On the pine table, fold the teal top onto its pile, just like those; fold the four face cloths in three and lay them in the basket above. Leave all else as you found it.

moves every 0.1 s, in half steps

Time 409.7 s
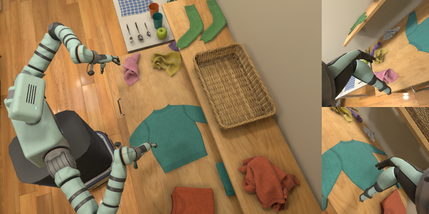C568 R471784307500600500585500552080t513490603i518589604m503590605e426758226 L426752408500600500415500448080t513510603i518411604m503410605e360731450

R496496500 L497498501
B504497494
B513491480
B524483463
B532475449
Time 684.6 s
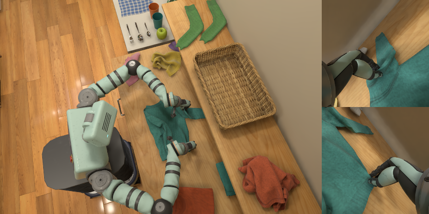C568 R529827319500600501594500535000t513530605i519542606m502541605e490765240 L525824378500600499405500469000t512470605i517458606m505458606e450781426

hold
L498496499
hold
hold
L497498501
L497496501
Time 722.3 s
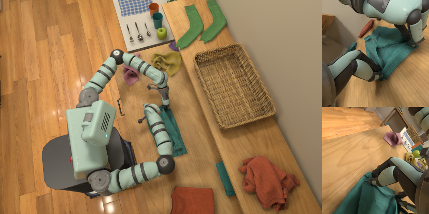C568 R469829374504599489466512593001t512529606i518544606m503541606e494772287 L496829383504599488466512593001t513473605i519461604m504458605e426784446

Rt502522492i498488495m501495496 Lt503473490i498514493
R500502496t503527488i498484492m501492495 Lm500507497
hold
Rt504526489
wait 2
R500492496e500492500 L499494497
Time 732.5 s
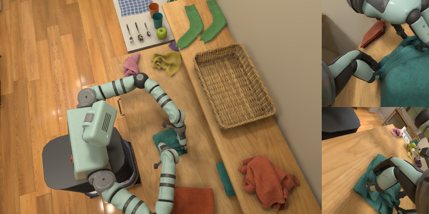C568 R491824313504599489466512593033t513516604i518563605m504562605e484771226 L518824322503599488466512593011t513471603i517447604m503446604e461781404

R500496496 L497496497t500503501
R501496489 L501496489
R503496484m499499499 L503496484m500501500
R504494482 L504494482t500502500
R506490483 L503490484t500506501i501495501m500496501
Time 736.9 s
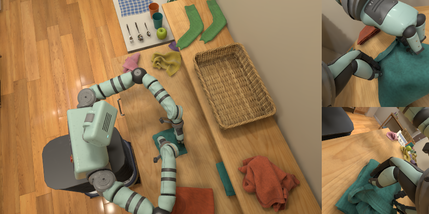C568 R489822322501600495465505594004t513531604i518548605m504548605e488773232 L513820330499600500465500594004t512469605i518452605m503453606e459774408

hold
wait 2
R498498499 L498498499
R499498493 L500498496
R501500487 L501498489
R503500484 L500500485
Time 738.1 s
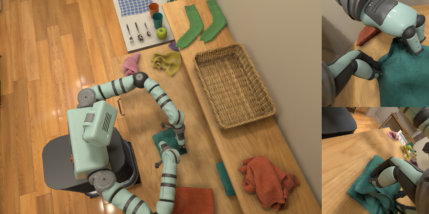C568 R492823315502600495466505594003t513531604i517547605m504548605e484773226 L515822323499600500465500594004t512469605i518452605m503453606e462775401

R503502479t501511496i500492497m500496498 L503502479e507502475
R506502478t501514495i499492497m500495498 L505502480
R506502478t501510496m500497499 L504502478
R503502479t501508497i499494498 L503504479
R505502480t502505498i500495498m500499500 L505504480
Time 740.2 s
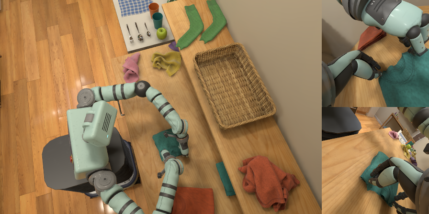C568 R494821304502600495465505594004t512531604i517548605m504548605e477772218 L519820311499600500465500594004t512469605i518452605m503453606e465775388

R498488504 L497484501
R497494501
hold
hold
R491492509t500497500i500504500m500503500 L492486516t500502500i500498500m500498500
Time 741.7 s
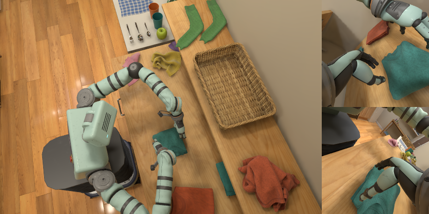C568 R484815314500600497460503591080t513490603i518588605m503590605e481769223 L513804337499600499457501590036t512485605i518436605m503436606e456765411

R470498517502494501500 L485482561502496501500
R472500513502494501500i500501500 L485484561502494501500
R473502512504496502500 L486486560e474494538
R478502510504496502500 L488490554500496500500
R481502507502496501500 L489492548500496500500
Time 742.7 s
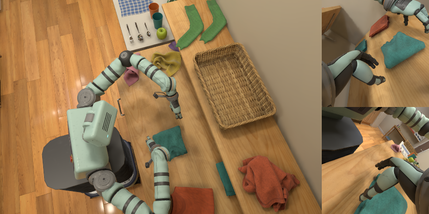C568 R475819318500600500454500589080t513489603i518588604m503590605e484772226 L509801361500600499451501587036t512485605i518436605m503436606e443764429

R496512500 L493498521502498501500
R497510501 L494498517
R497510501 L496496514500498500500
L497496507
hold
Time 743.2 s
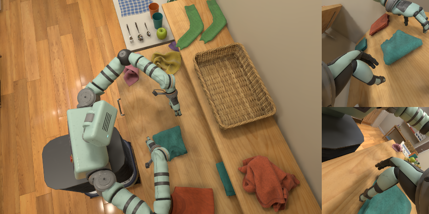C568 R475822318499600500453500588080t513489603i518588604m503590605e484773226 L508801366499600499449500586036t512485605i518436605m503436606e441764432

hold
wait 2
R497506503
R496514505
R497516505
R499518506
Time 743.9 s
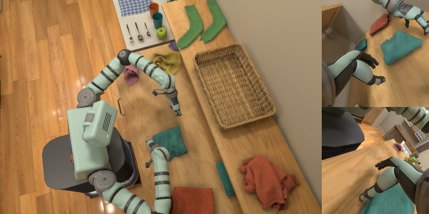C568 R475825319499600500453500588080t513489603i518588604m503590605e485775227 L508801366499600500449500586036t512485605i518436605m503436606e441764432

R498516504
R499514502e504504506
R501510503
R501506503
R500504500
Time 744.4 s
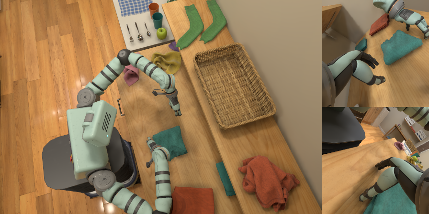C568 R475829320499600500453500588080t513489603i518588604m503590605e486776228 L508801366499600499449500586036t512485605i518436605m503436606e441764432

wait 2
R497496501
hold
R505496503
R514496504
R517498506
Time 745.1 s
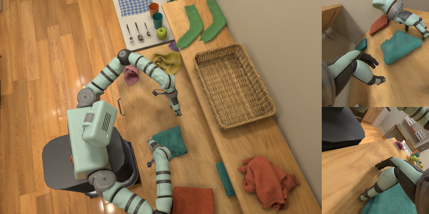C568 R477829320499600500453500588080t513489603i518588604m503590605e487777229 L508801366499600500449500586036t512485605i518436605m503436606e441764432

R519498507
R521496507
R521496507
R523498506
R525498507
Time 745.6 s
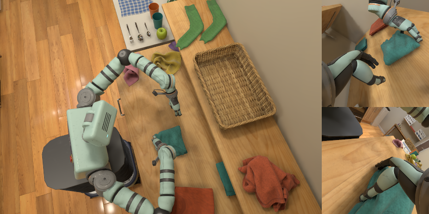C568 R484829322499600500453500588080t513489603i518588604m504590605e488778231 L508801366499600500449500586036t512485605i518436605m503436606e441764432

R527498508
R527498508
R524496509
R524496509
R525496507501500498500
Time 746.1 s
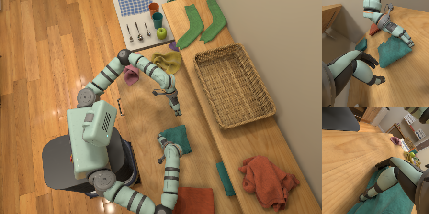C568 R491829324499600500453500588080t513489603i518588604m504590605e490779234 L508801366499600500449500586036t512485605i518436605m503436606e441764432

R523498506
R521498507
R519496507
R517496506
R515498505
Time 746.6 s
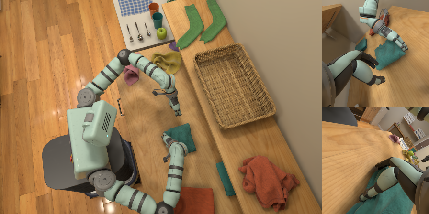C568 R498829326500600500453500588080t513489603i518588604m504590605e491781237 L508801366499600500449500586036t512485605i518436605m503436606e441764432

hold
R502496501
hold
hold
hold
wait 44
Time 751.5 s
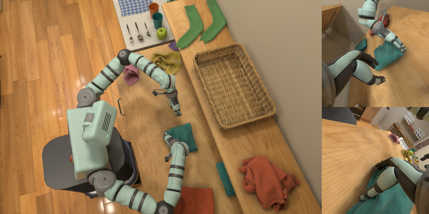C568 R499829327500600500453500588080t513489603i518588604m504590605e491781238 L508801366499600499449500586036t512485605i518436605m503436606e441764432

R505498503
R514498504
R517498506500498500500
R519496507
R522496506
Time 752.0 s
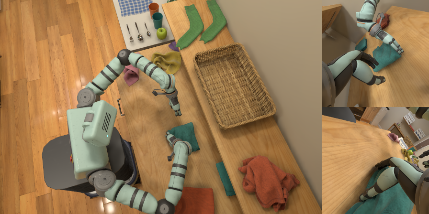C568 R503829328500600500452500588080t513489603i518588604m504590605e493782240 L508801366499600500449500586036t512485605i518436605m503436606e441764432

R523496506
R523498508e508500521
R523498508
R525496507
R527496508500498500500
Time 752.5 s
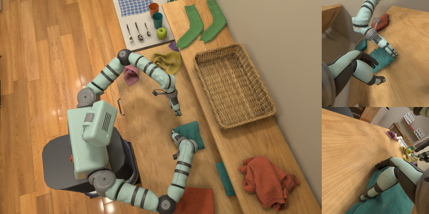C568 R510829330499600500452500588080t513489603i518588604m504590605e494782244 L508801366499600500449500586036t512485605i518436605m503436606e441764432

R527496508
R527498508
R529498509
R529496509
R529496509
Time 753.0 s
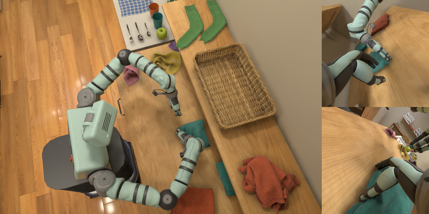C568 R519829332499600500452500587080t513489603i518588604m504590605e496783250 L508801366499600500449500586036t512485605i518436605m503436606e441764432

R529496509
R529496509
R527496508
R527496508
R527496508
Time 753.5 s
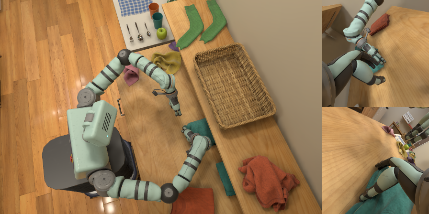C568 R527829334499600500451500587080t513489603i518588604m504590605e497784257 L508801366499600500449500586036t512485605i518436605m503436606e441764432

R524498509
R525498507e503516537
R523496506e503518537
R522498506e501514536
R519496507e500510538
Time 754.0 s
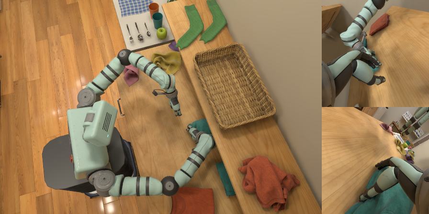C568 R535829337499600500451500587080t513489603i518588604m504590605e498787265 L508801366499600499449500586036t512485605i518436605m503436606e441764432

R519496507e500510539
R517496506e498510539
R514498504e497508536
R506498501
L498498499
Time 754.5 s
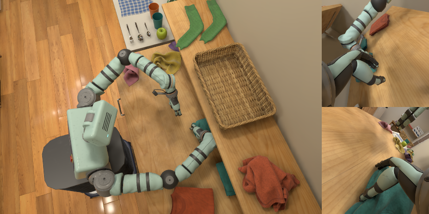C568 R539829338499600500452500587080t513489603i518588604m504590605e498788272 L508801366499600499449500586036t512485605i518436605m503436606e441764432

hold
R498496499
hold
hold
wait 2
R495496497
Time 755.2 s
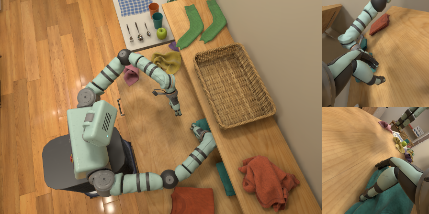C568 R540829338500600500452500587080t513489603i518588604m504590605e498788272 L508801366499600499449500586036t512485605i518436605m503436606e441764432

hold
hold
hold
hold
R491492496t499506502i500498501m500498500
R485486493t499512501i500493501m500493500 Lt501502500i500498500m500498500
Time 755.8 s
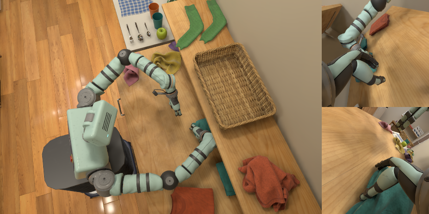C568 R539828338500600500452500587080t513492604i518587605m504589605e498788271 L508801366499600499449500586036t512485605i518436605m503436606e441764432

R485482493t499515501i500488501m500488500e501508494
R486480496500502500500t500511500i500488500m500488500e499510497 L497496497500498500500
R490480498500504500500t500510500i500490500m500488500 Lt500501500
R495474496500506500500t500504500i500491500m500489500 L499496497500496500500
R499470488500510500500t500505500i500496500m500495500 L500498496500494500500
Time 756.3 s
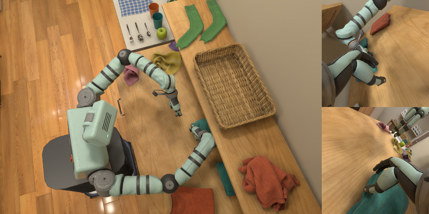C568 R537823337500600500455500589049t513508605i518570606m504570605e498788267 L509801365499600499447500585040t513487605i518435605m503434606e441764431

R502464481500518500500i500497500m500496500 L501498494500494500500
R505462474500526500500t500508499i500497499m500498499 L501500494500494500500
R506464468502530501500t500501500i500499500m500498500 L501500494500492500500
R505470469502532501500t500504500i500496500m500497500 L502500492500490500500
R508478473500532500500t500498500i500501500m499500500 L502500492500490500500
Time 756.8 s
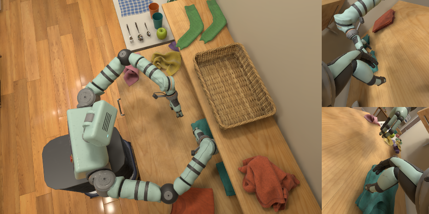C568 R539815329500600500480500598040t513513605i518566605m504567605e497784256 L510802363499600499441500581040t513487605i518435605m503434606e442763431

R509486476500530500500t500498500i500501500 L502500492498490499500
R508490477500530500500m500501500 L504502491499490497500
R509492480500530500500 L504502491499488497500
R513492482500530500500 L504500491499488497500
R515492483500530500500 L505502489497488497500
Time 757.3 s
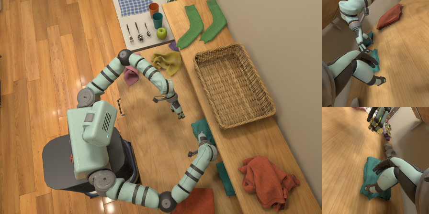C568 R543813324500600500509500600044t512511605i518568605m503568605e495782247 L511803361501600498433502574040t513487605i518435605m503434606e442762430

R515492483500530500500 L505504489496486498500
R516494483500530500500e496488489 L505504489496484498500
R517494486500530500500 L505502489497484497500
R518492489501532498500 L506502487498486495500e508492488
R517494492501532498500 L507504485498486495500e508492488
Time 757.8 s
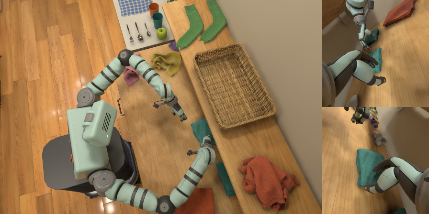C568 R548812320500600501538499593044t512511605i518568605m503568605e493778243 L514804358504600496423506563040t513487605i518435605m503434606e443760428

R515496496500530500500 L506504487497486497500
R514496498500530500500 L506504487497486497500
R514494502498530499500 L507502485497486497500
R512496503498530499500 L505504485497486497500
R512496503501528498500 L505504485497486497500
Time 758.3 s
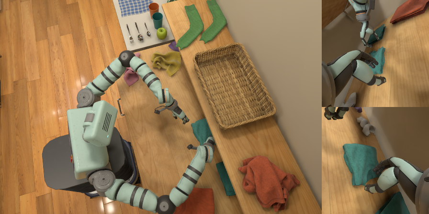C568 R553812320500600500562500578044t512511605i518568605m503568605e493776243 L516806353508600494415510552040t513487605i518435605m503434606e445758425

R512496503501528498500 L505504485499486497500
R514498504500528500500 L505504485499486497500
R513496506500526500500 L505504485499486497500
R513496506500524500500 L505504485499486497500
R513498506498524499500 L506504483499488497500
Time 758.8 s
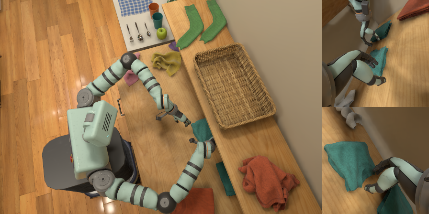C568 R557812321499600501580500560044t512511605i518568605m503568605e494774247 L519808349510599494409512540040t513487605i518435605m503434606e447757420

R511498505498524499500 L506504483499488497500
R511496505501524498500 L505504485499488497500
R512498503501522498500 L504502486499488497500
R512496503500520500500 L504502486501490498500
R511496505500518500500e504492526 L504504486501490498500e513498477
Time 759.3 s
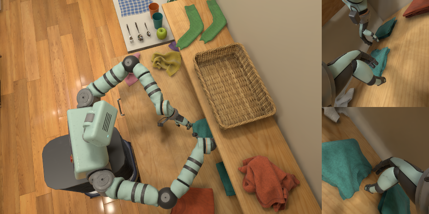C568 R561812322499600501591500542044t512511605i518568605m503568605e495772251 L521810345513599495406514530040t513487605i518435605m503434606e451756415

R509498504498518499500 L504502486499490497500e511500481
L502500492e509502486
L498498499500498500500
R497496501501500498500
R497498501
